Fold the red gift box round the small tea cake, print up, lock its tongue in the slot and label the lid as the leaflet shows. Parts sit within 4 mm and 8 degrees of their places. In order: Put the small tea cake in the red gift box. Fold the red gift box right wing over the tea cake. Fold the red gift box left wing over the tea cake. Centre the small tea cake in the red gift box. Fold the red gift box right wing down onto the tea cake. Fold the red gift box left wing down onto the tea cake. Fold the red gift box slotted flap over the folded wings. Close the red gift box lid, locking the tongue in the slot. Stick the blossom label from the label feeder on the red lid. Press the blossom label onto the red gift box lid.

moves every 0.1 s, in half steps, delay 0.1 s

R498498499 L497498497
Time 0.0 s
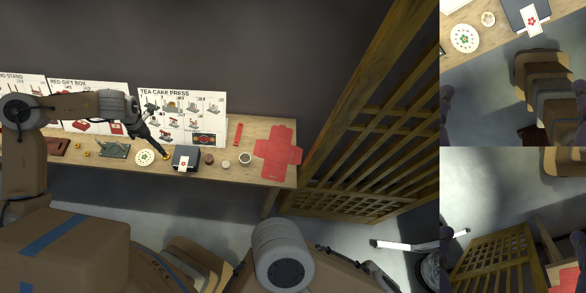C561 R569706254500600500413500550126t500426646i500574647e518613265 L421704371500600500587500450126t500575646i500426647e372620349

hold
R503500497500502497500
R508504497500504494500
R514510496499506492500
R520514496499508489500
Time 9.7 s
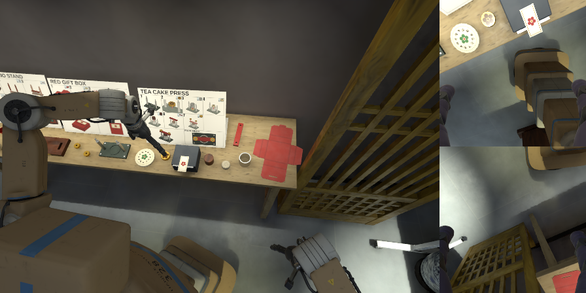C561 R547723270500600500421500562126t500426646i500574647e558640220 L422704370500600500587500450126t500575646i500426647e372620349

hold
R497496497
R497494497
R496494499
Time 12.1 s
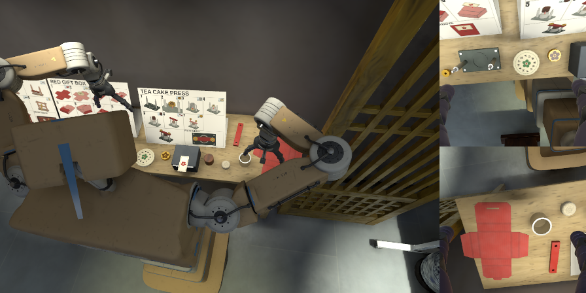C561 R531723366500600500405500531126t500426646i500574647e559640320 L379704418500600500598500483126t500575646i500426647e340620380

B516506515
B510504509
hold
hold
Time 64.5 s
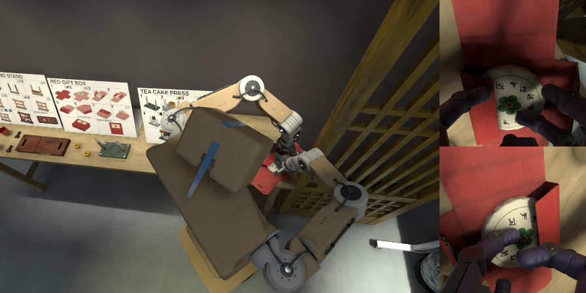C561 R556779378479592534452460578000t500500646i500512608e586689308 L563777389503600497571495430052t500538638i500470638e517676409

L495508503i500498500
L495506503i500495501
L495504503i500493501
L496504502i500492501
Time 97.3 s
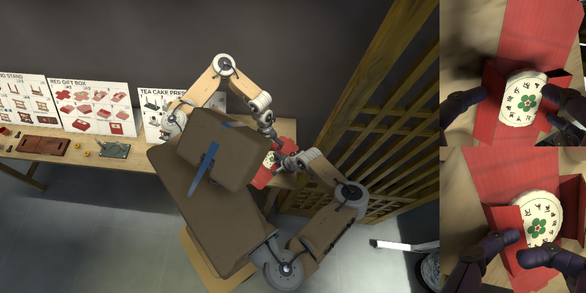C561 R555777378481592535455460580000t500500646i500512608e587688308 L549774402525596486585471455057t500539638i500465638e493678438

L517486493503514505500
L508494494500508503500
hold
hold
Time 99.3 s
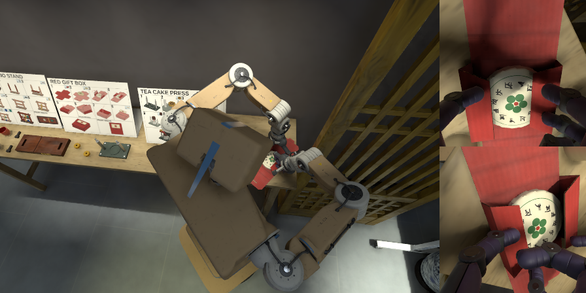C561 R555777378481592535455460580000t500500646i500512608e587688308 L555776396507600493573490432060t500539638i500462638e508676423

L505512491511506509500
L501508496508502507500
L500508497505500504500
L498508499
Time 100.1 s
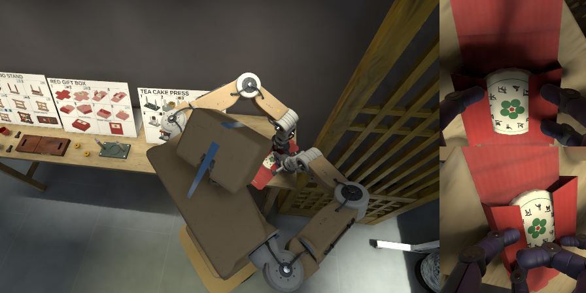C561 R555777378481592535455460580000t500500646i500512608e587688308 L557779394501600499571499429059t500537637i500462639e515678414

Lt500503502
Rt500488505
R501500493 Lt500503503
R501494493
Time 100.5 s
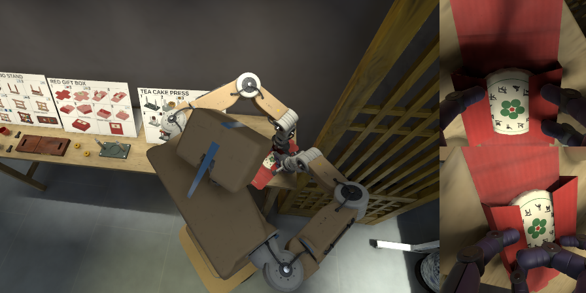C561 R555777378481592535455460580000t500499646i500512608e587688308 L557779394501600499571499429059t500538637i500463639e515678414

R492484482500506500500 Lt500503503i500499500
R478474468500512500500t500491504 Li500499499
R458474453504522501500t500494502 Lt500504502
R441480443506532502500t500506498 Lt500505502
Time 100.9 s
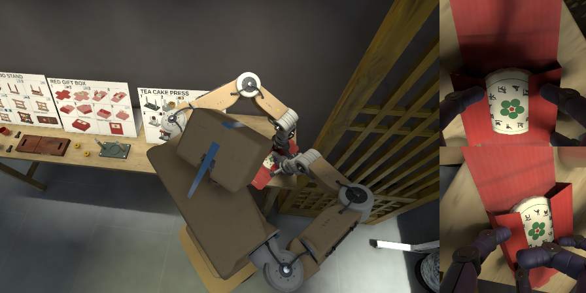C561 R553774375482592536459460582005t500490650i500512608e589686306 L557779394501600499571499429059t500537638i500462639e515678414

R435492441503534503500t500510496e496502505
R435504444500534500500t500510496
R439516448497532500500 Lt500506502
R443526453494532500500
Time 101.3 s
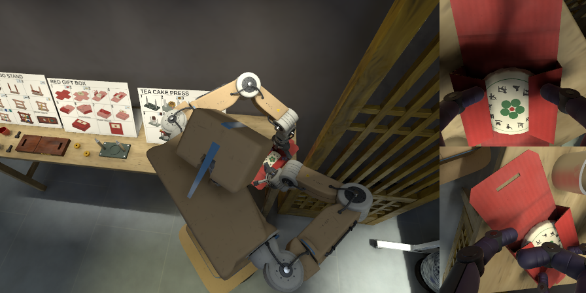C561 R539773361492591542483458589000t500498647i500512608e588687306 L557779394501600499571499429059t500537638i500462638e515678414

R443530453494532500500t500501500
R446526456496528499500 Li500500501
R464518469496520499500
R485506487
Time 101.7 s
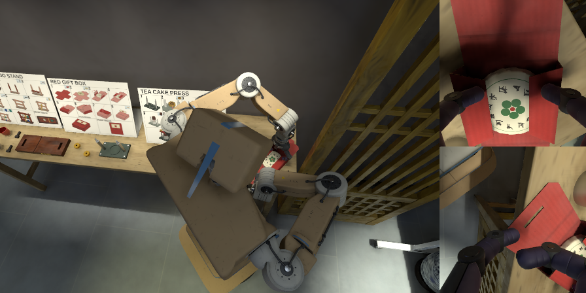C561 R527779352501592539503461592000t500500646i500512608e576693318 L557779395501600499571499429060t500538638i500462638e515678414

hold
hold
Lt500504502
hold
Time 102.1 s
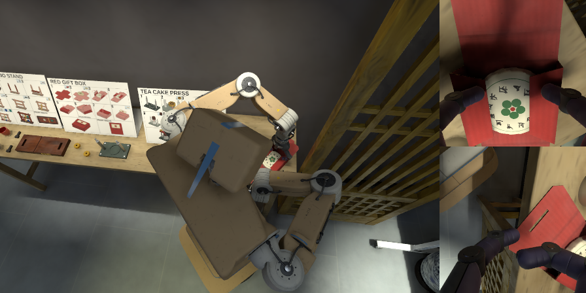C561 R526779351502592539505461592000t500500646i500512608e573693320 L557779395501600499571499429060t500538638i500462639e515678414

R500506500
R501530498
R504542501501498498500e511550481
R515532510e522546471
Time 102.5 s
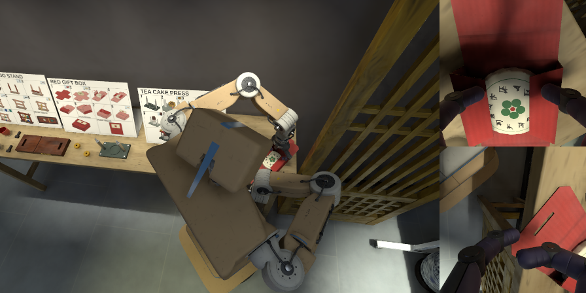C561 R527784351502592539504461592000t500500646i500512608e573696320 L557779395501600499571499429060t500538638i500462639e515678414

R521510515
R515484513
R506472508
R503482503
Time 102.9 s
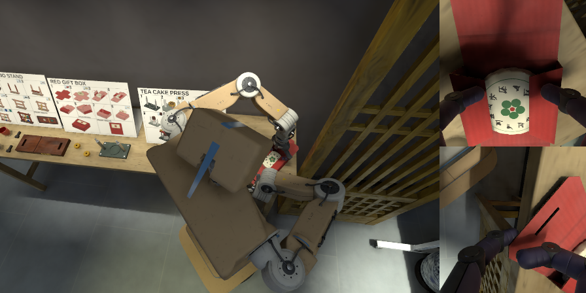C561 R530785354502592539503461592000t500500646i500512608e577700316 L557779395501600499571499429060t500538637i500462639e515678414

Li500500499
hold
hold
hold
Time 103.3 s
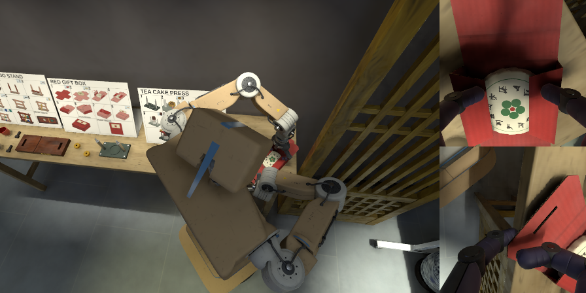C561 R531784355502592539503461592000t500500646i500512608e577699316 L557779395501600499571499429059t500538637i500462638e515678414

R503476508t500501499
R510454519 Li500500501
R516446527
R522446530
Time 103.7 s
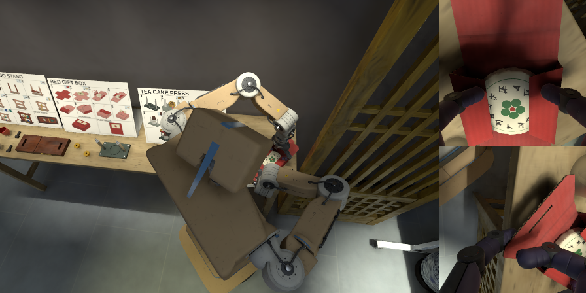C561 R532778357502592539504461592000t500499646i500512608e578695316 L557779395501600499571499429060t500538637i500462638e515678414

R525448532
R527452536
R531462540503500500500t500502500
R536472544504500501500e519480484
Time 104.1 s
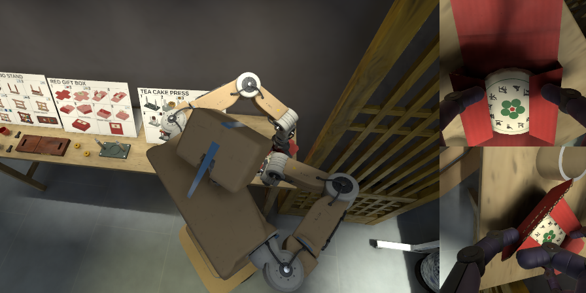C561 R538767365502592539503461592000t500499646i500512608e580687315 L557779395501600499571499429060t500538637i500462639e515678414

R538486541506500500500
R540496540508500499500t500502499
R535510533510496501500
R532522527511488502500
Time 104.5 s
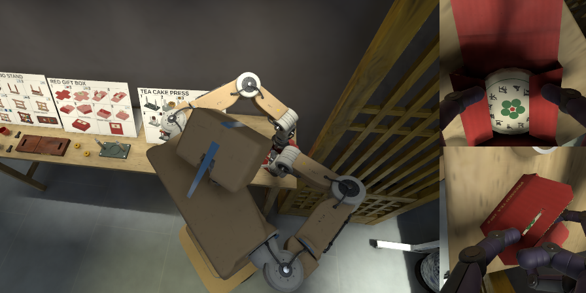C561 R546765374502591542503458590000t500500646i500512608e583685312 L557779395501600499571499429060t500538637i500462639e515678414

R525528517513484500500 Lt500504502
R521532510514482499500
R516532500514480499500t500499500
R507530492511482502500
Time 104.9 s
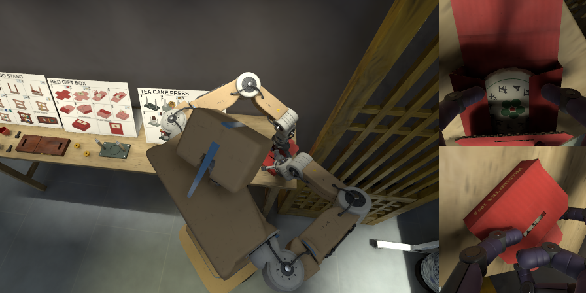C561 R552772378496586551492449586000t500503645i500512608e588692305 L557779395501600499571499429060t500538637i500462639e515678414

R498522487507486501500t500497501
R494514489503490500500t500497502 Lt500504502
R494508492t500496502
Rt500496502
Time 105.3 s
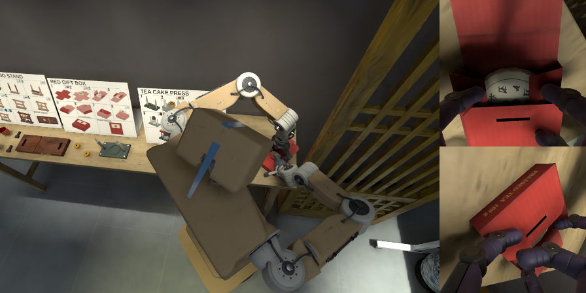C561 R552776377491584554484445582000t500503645i500512608e592697299 L557779395501600499571499429059t500538637i500462639e515678414

Rt500495503
Rt500494503
L497504500502498501500t500499500i500506492
Rt500494503 L500492506502492501500t500489493i500512492
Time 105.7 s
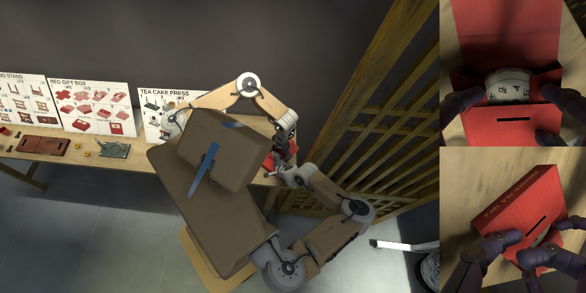C561 R552776377490584554484445582000t500503645i500512608e592697299 L557779395501600499571499429059t500538637i500462639e515678414

Rt500493503 L508476512502482501500i500511494
L520464520498458499500i500510498
Rt500492503 L526462528495434496500t500497498i500513499
L529472530494424498500t500498499
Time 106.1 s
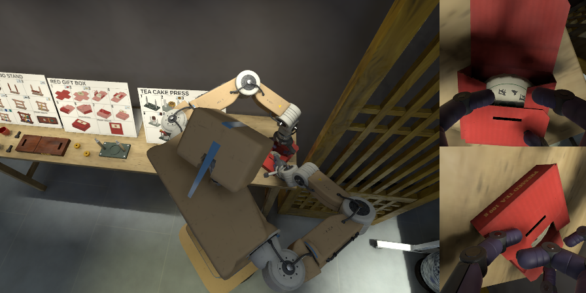C561 R552776377490584554484445582000t500502645i500512608e592697299 L560774398502600498585498448035t500527631i500476631e514677415

Rt500491503 L531486529493422499500t500497500i500506500
L530500523491422498500t500493500i500503500
L530506520491422498500
L529510522490420499500
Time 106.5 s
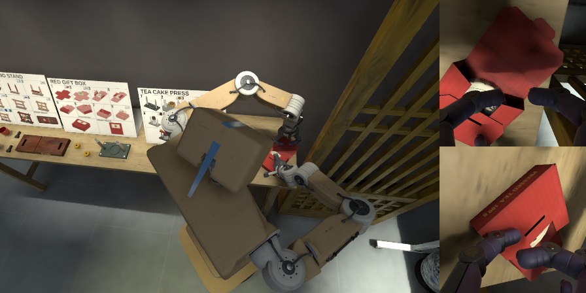C561 R552776377490584554484445582000t500501645i500512608e592697299 L567772404505600494600495506021t500522630i500484631e514680416

Rt500491504 L529510522492422501500t500496500
L530512520492420501500
L530512520491422498500t500497500
L529516522491422498500t500495497i500510495
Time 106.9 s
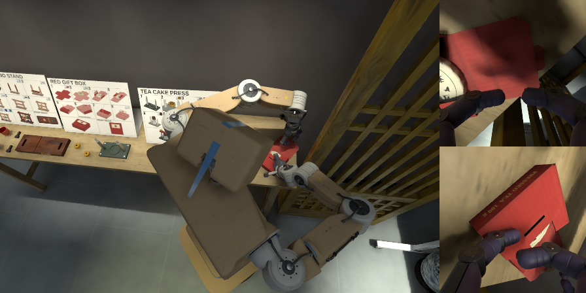C561 R552776377490584554484445582000t500501646i500512608e592697299 L573775409508599491583498556016t500517630i500485631e516687412

Rt500491504 L526522522489422501500t500500499i500501499e525542437
Re500498503 L524530524489422501500t500500501i500498501e522550432
L526528525490426499500t500501501
Rt500490504 L514514515493456499500
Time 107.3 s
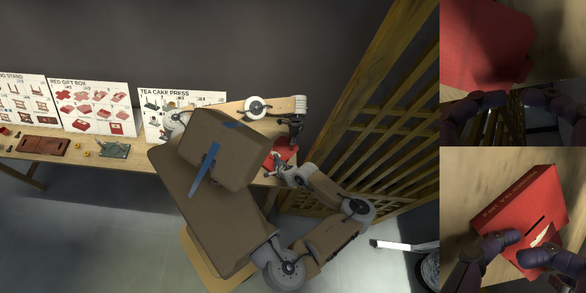C561 R552776377490583554484445582000t500501646i500512608e592697299 L581781415514598489530507595013t500516630i500487630e520696401

hold
hold
hold
Rt500489504
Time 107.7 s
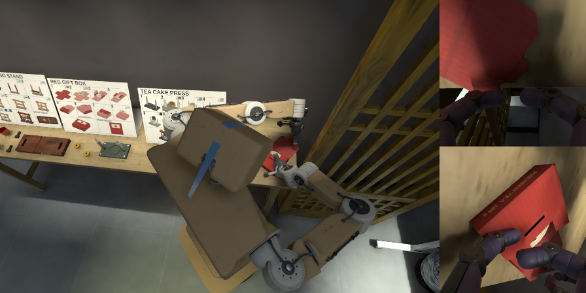C561 R552776377490583554484445582000t500501646i500512608e592697299 L583783416516598488518509598014t500515630i500485631e520699399

hold
L494502498
R498504496t500489505 L493510499
L492516501497500500500
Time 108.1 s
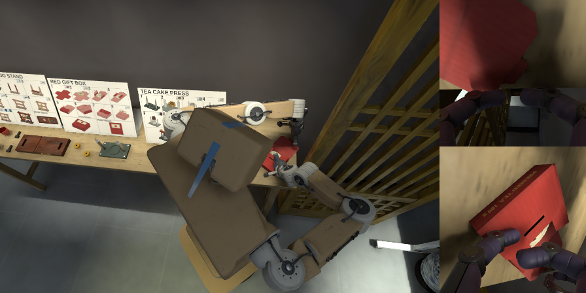C561 R552776377490583554484445582000t500501646i500512608e592696299 L583784416516598488518509598014t500515630i500485631e520699399

L493518502
L494512500e495508509
L494504498
hold
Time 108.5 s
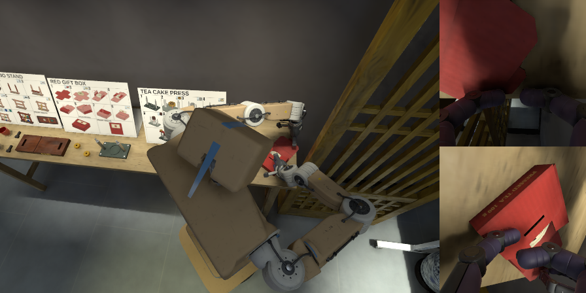C561 R552776377490583554484445582000t500500646i500512608e592697299 L582787417515598487518510598014t500515629i500485630e519702401

Lt500501501
Rt500489505
L493498496
Rt500488505 L490496494
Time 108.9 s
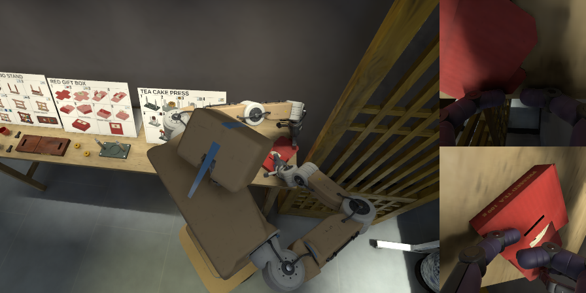C561 R552776377490583554484445582000t500501646i500512608e592697299 L582787417515598487518510598014t500515629i500485630e519701401

L488494492t500501502
hold
L493494496t500500501
L493492496
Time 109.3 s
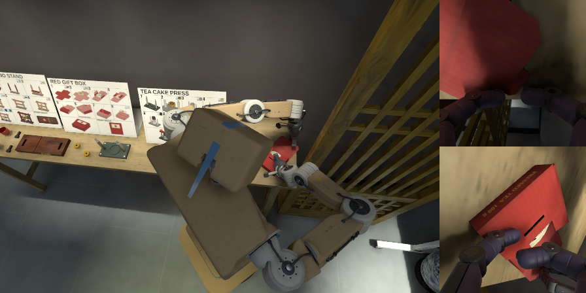C561 R552776377490583554484445582000t500501646i500512608e592697299 L581787416516598487518510598015t500516631i500485631e519700402

L493488496
L493484496t500500499
L494484498
L494484495503500500500
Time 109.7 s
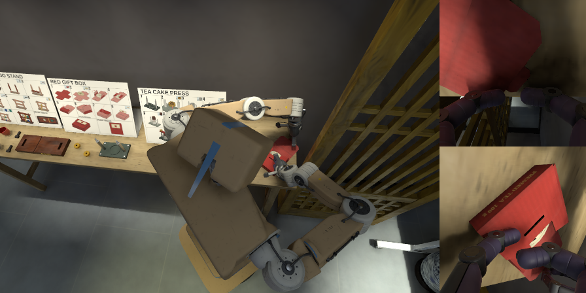C561 R552776377490583554484445582000t500501646i500512608e592697299 L581785416516598487518510598015t500516631i500485631e519698403

Rt500487504 L492486493504498498500
L491488495506498500500e498492506
L490492494506500500500e500498503
Rt500488505 L488498492506500500500e496498510
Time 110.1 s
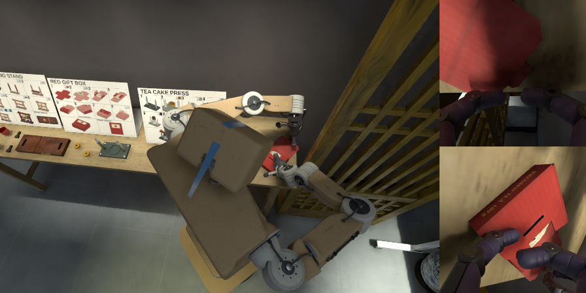C561 R552776377490583554484445582000t500499646i500512608e592696299 L581783415516598491517507598015t500516630i500485631e519695406

L490500494506498500500
hold
hold
Rt500489505
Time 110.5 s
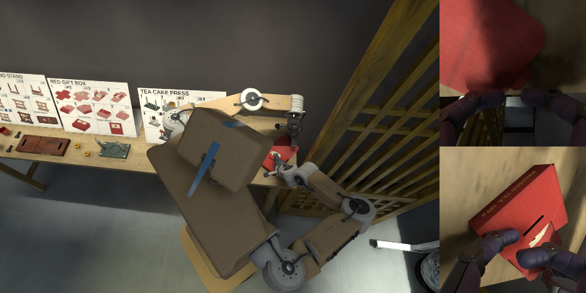C561 R552776377490583554484445582000t500499646i500512608e592696299 L580783415517598494517504599015t500516630i500485631e517694408

hold
hold
hold
L493496496
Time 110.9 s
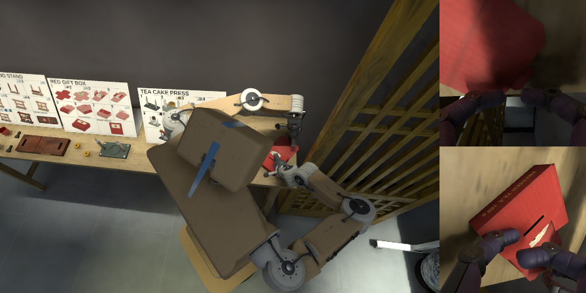C561 R552776377490583554484445582000t500500646i500512608e592696299 L580783415517598494517504599015t500516630i500485631e518694408

L493494496
hold
hold
L494498498
